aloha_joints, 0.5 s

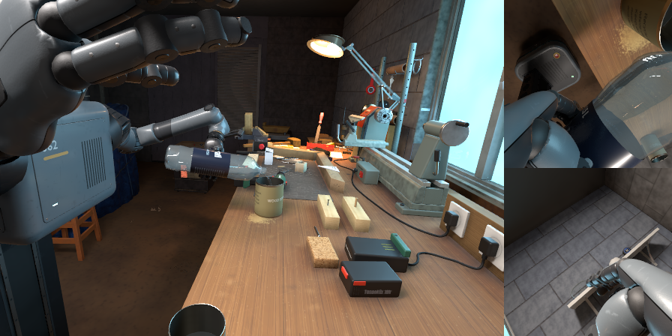R joints -4 42 44 136 -122 33 -101, 469 -308 462, 75 65 15, 53 -72 44, 96, tips 17 -13 122, 29 106 124, 6 107 125, -18 107 121. L joints -34 63 48 118 137 -101 119, 336 354 189, 14 -99 7, 16 9 98, 80, tips 17 -3 125, 28 -100 125, 6 -98 125, -17 -98 121. Torso joints 666. Camera 544 -523 428, -9 96 -27, 99 10 4
[-0.600, 1.100, 0.836, 2.054, 2.392, -1.761, 2.069, 0.83, 0.017, -0.003, 0.125, 0.028, -0.100, 0.125, 0.006, -0.098, 0.125, -0.017, -0.098, 0.121, -0.074, 0.730, 0.771, 2.366, -2.129, 0.572, -1.759, 1.00, 0.017, -0.013, 0.122, 0.029, 0.106, 0.124, 0.006, 0.107, 0.125, -0.018, 0.107, 0.121, 0.666]

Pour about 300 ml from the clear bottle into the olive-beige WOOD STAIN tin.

[-0.601, 1.097, 0.839, 2.058, 2.391, -1.760, 2.067, 0.67, 0.018, -0.029, 0.124, 0.027, -0.086, 0.128, 0.006, -0.086, 0.125, -0.017, -0.095, 0.121, -0.075, 0.730, 0.773, 2.366, -2.126, 0.571, -1.761, 1.00, 0.017, -0.013, 0.122, 0.029, 0.106, 0.124, 0.006, 0.107, 0.125, -0.018, 0.107, 0.121, 0.666]
